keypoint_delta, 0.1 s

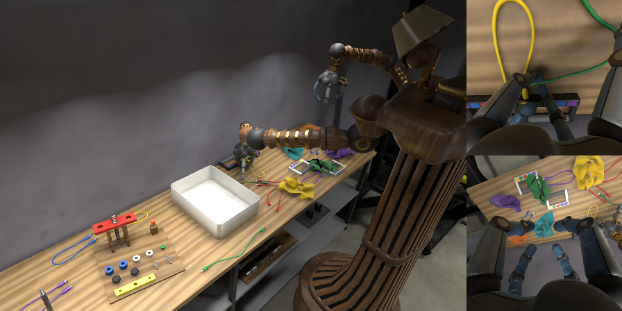R 572 686 1700, 2 100 8, -96 -1 28, 60, tips 0 -40 179, 40 0 179, 0 39 179, -39 0 179. L 121 1148 1651, 0 100 0, -4 0 -100, 163, tips 0 149 155, 16 -1 181, 0 -34 132, -8 -17 181. Base. Camera 1170, 3 54 84, 100 -5 0

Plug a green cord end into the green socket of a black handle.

R500500500504500499496500502t500500500i500500500m500500499r500500500 L499501497499500495500500504t500500500i496498498m500500500r504501498 B500500500
